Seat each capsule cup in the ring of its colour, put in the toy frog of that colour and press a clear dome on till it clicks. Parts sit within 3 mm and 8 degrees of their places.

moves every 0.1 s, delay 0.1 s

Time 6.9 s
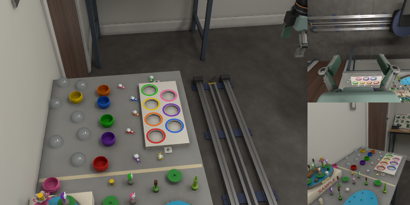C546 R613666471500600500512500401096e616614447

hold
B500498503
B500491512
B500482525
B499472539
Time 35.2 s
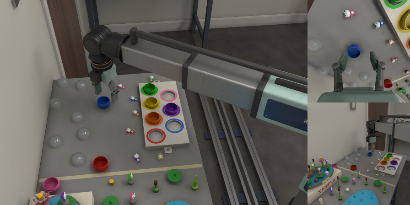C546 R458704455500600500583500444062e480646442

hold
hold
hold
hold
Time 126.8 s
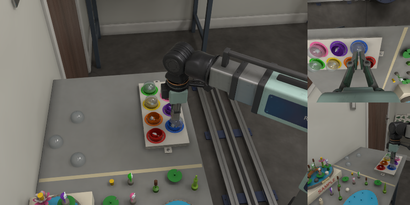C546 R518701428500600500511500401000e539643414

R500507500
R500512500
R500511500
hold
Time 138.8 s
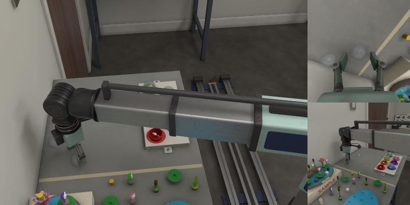C546 R443710396500600500559500419062e467651390

R500512500
hold
hold
R500501500500500500479
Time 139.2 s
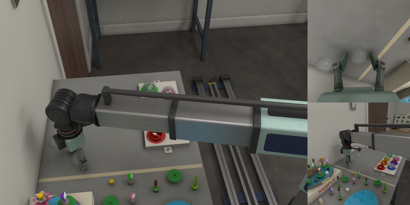C546 R443714396500600500559500419062e467655390

hold
hold
hold
hold
hold
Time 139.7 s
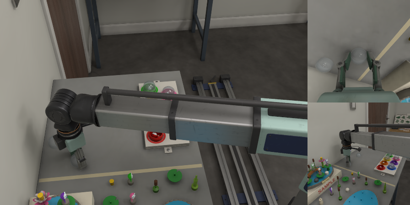C546 R443714396500600500559500419045e467655390

hold
hold
R511494504500502500500
R523488508500506500500
R543484515500511500500
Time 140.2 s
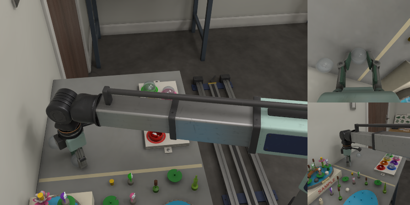C546 R444714396500600500558500418043e467655391

R557485520500514500500
R568487524500517500500
R572487525500518500500
R573488525501518500500
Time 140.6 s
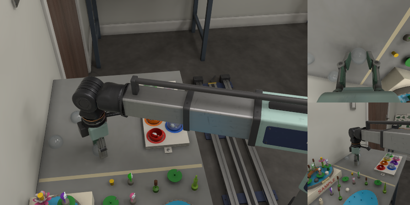C546 R462709403500600500544500410043e483651395

R573488525501518500500
R573489526501518500500
R570489525500518500500
R561490522500516499500
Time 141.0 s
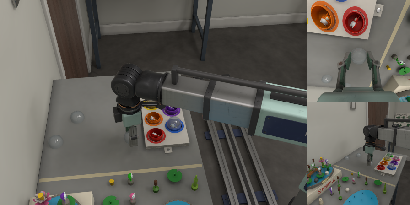C546 R486705411499600500524500403043e507647401

R549493517500513499500
R531500511
R515507505
R505510502
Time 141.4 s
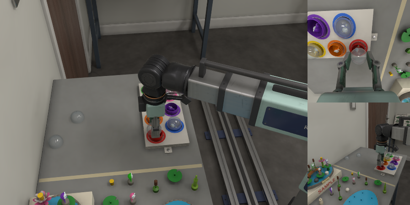C546 R502703417500600500511500401043e524645406

R500509500
R500506500
hold
hold
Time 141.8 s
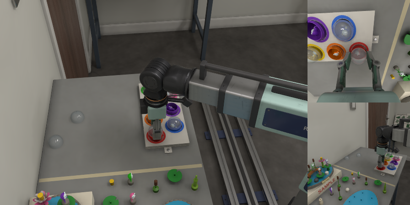C546 R502706417500600500511500401043e525647406

hold
R500501500
R501503501
R501506501
R501508501500500500512
R500507500
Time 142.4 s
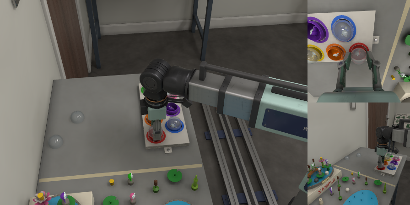C546 R503707417500600500511500401043e525648406

hold
hold
R500498500
R500488500
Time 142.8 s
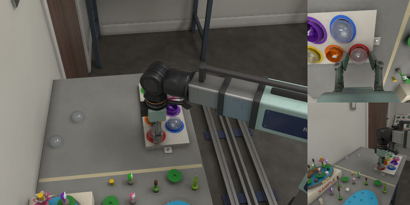C546 R503709417500600500511500401056e525650406

R499477500
R499476500
R499482500500500500460
R499490500500500500460
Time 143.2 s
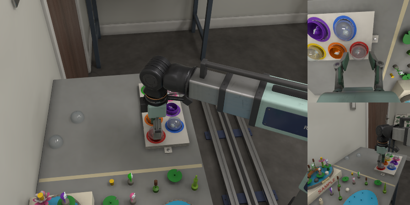C546 R502703417500600500511500401056e525645406

R500495500500500500460
R500498500500500500460
R500500500500500500482
hold
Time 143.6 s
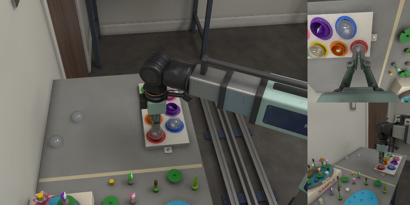C546 R502701417500600500511500401000e525643406

R500502500
R500507500
R500512500
R500511500
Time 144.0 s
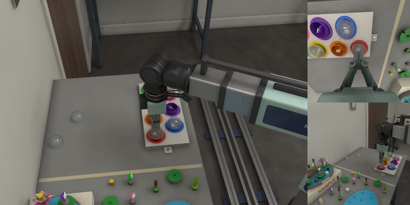C546 R502701417500600500511500401000e525644406

R500509500
hold
hold
R500500500
R498492500
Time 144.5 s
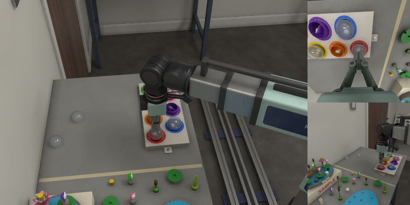C546 R502702417500600500511501401000e525644406

R487487499500500501500
R473486498500500502540
R451492497499500504540
R434499497499500506540
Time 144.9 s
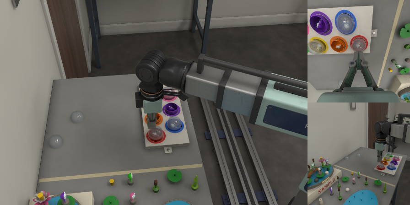C546 R497699417499600500511501401000e522642406

R424503497499500507540
R420505497499500507540
R419506496499500507524
R418506496499500507500
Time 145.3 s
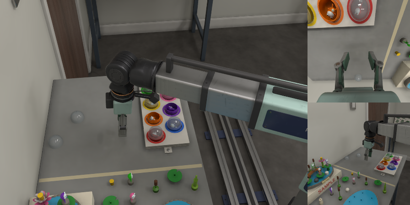C546 R473699416492600499511500401057e503642407

R418507496499500508500
R418507496499500508500
R419507496499500508500
R421506496500500507500
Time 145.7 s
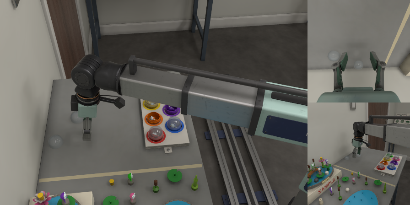C546 R446702414484599498511500401062e481644407

R431505497500500507500
R444505497
R466507498499500504500
R483509499
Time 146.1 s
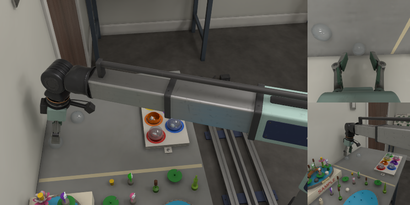C546 R424703413477597498511500401062e462647407

R495508500
hold
hold
hold
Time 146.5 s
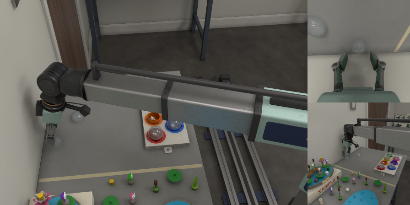C546 R421706413476597497511500401062e458649407

hold
R501511499
R501520499
R501525499
R500521500
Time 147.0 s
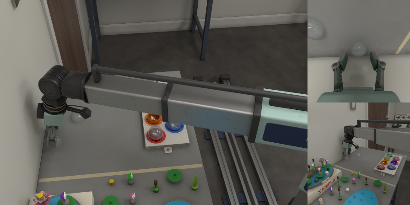C546 R421709413476597497511500401062e459652407

R500512500
hold
R500502500
R500501500500500500479
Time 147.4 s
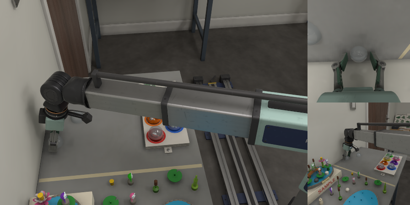C546 R421714413476597497511500401062e459656407

hold
R500500500
hold
hold
hold
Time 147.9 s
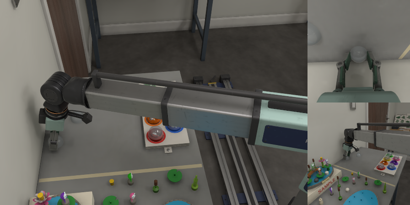C546 R421714413476597497511500401045e459656407

hold
hold
R512494503
R527489507
R548485513
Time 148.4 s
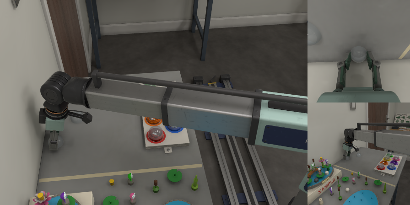C546 R422714413476597497511500401044e459656407

R563486518
R573488520
R578490521
R580491521
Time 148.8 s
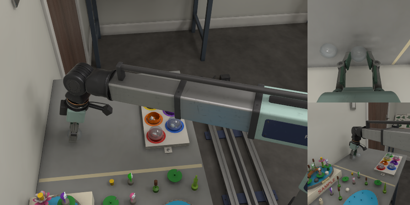C546 R440709418475597497511500401044e477652411

R580491522
R579491522
R579490522
R579491522
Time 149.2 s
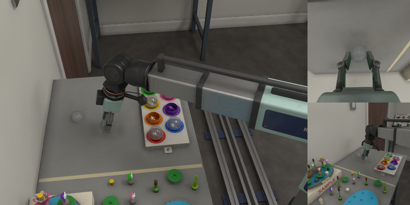C546 R466706425475597497511500401044e502649416

R577491521
R568492518
R554494515
R534501510
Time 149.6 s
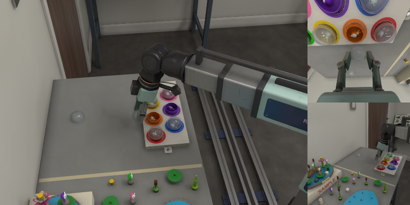C546 R491703432475597497511500401044e526646421

R516507505
R505510501
R500509500
R500506500
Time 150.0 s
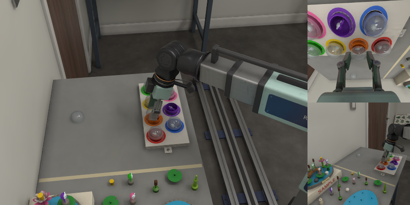C546 R500704435475597497511500401044e534647422

hold
hold
hold
R501501500
R501503500
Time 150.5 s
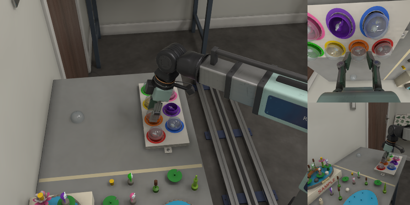C546 R500705435476597497511500401044e534648422

R501506500
R501508500500500500512
R501507500
hold
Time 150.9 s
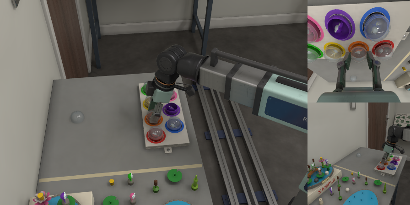C546 R500707435476597497511500401044e534650422

hold
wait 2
R500498500501500499500
R500489500501500493500
R500480500502500486500
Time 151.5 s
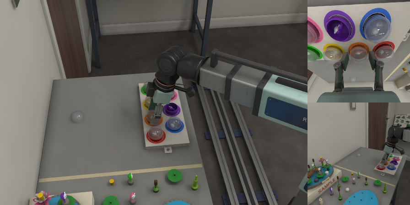C546 R500708435476597497511500401056e535650422

R500478500502500481500
R500484500502500480460
R501491500501500486460
R500495500501500492460
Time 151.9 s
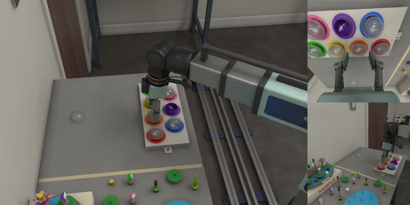C546 R500702435493600500511500401056e526644422

R501498501500500497460
R500499500500500499466
hold
R500502500
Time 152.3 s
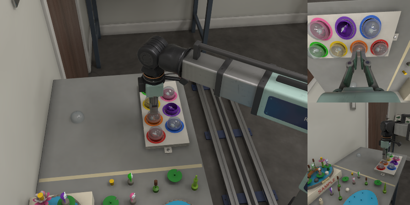C546 R501701435500600500511500401001e522643422

R500507500
R500512500
R500511500
hold
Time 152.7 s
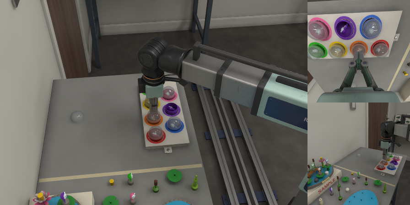C546 R501702435500600500511500401000e522644422

hold
R500500500
R498492500
R487488501
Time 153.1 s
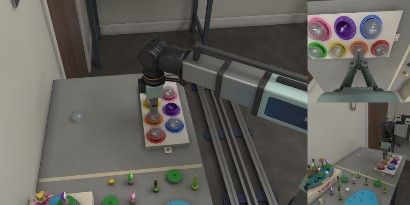C546 R501702435500600500511500401000e522644422

R473486502500500500540
R453493504500500500540
R437500505500500500540
R426505505500500500540
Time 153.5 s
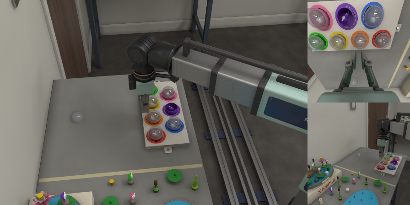C546 R491699436500600500511500401026e515641423

R422507506500500500524
R420508506
R421509506
R421509505
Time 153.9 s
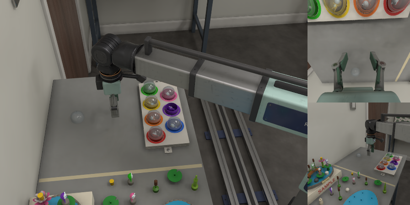C546 R465701437501600500511500401062e491643426

R423509505
R432507505
R446507504
R467508503
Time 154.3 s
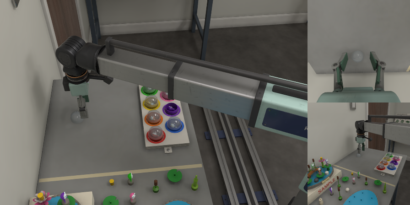C546 R441703439501600500511500401062e466646429

R484510501
R495508500
hold
hold
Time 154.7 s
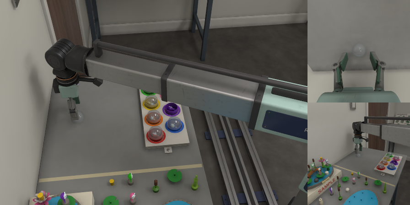C546 R435706440500600500511500401062e458648430

hold
R500511500
R500520499
R500525499
R500521499
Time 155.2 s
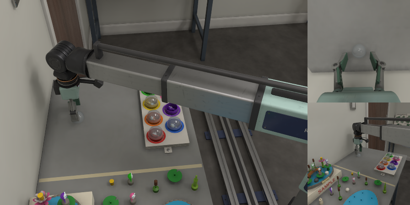C546 R435709439500600500511500401062e458651429

hold
hold
R500501500
R500500500500500500479
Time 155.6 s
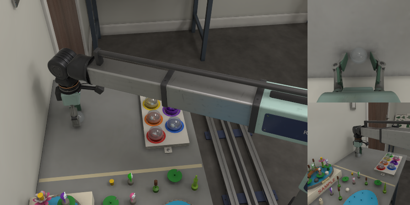C546 R435714439500600500511500401062e458655429

hold
hold
hold
hold
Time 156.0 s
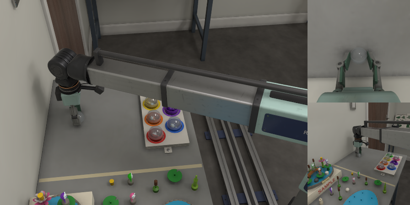C546 R435714439500600500511500401045e458655429

hold
R502487500
R507473501
R521462502
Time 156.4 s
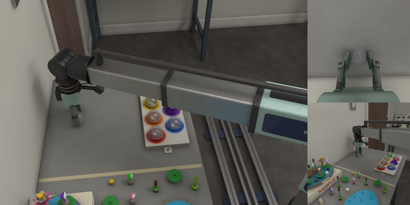C546 R435714439500600500511500401044e458655429

R539461503
R557472504
R570483505
R577493506
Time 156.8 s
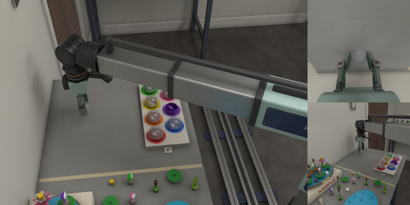C546 R445702440500600500511500401044e468644430

R579496506
R580496506
R580496505
R580497506
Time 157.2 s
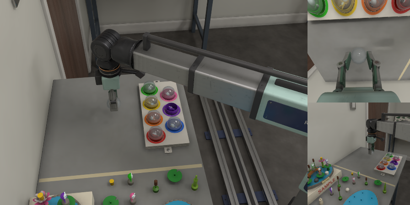C546 R471700442500600500511500401044e493642430

R580497505
R579498506
R576500505
R563507505
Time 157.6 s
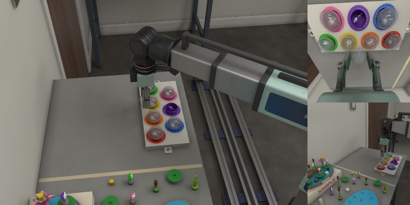C546 R497699444500600500511500401044e518641430

R547515503
R527518502
R513517501
R504513500
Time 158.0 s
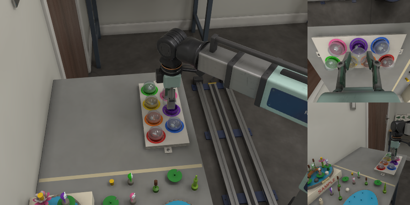C546 R515702445500600500511500401044e535644430

R500510500
hold
hold
R500501500
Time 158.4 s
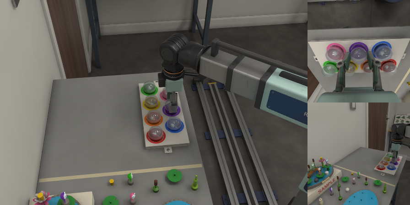C546 R516706445500600500511500401046e535647430

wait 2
R501501500
R501502500
R501506501
R500508501500500500510
